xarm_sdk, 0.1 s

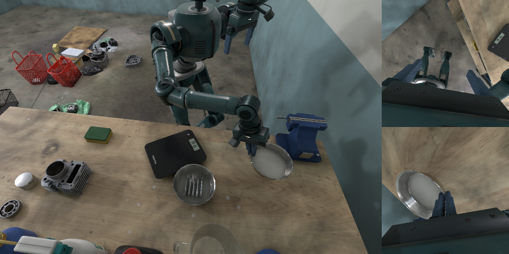R 658 -247 87, 32 13 -94, -89 -31 -34, 4. L 347 -63 306, 0 0 -100, 0 -100 0, 110. Camera 777 -659 664, -47 41 -78, 62 78 4
right.set_servo_cartesian([658.2, -247.0, 86.9, -159.8, 1.2, -70.5])
right.set_gripper_position(33)
left.set_servo_cartesian([347.3, -62.6, 305.6, 179.9, 0.0, 0.1])
left.set_gripper_position(850)

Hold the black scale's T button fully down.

right.set_servo_cartesian([658.4, -246.8, 87.8, -159.4, 1.2, -70.5])
right.set_gripper_position(0)
left.set_servo_cartesian([347.0, -62.5, 305.7, 179.9, 0.0, 0.1])
